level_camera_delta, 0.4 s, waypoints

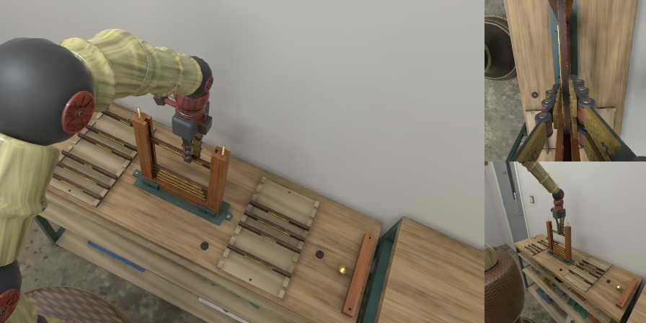R -36 855 580, -1 100 0, 42 0 91, 10. Base. Camera 1103, 10 83 55, 99 -12 0

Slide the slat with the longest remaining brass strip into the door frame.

R500592501500500500490 B500500500
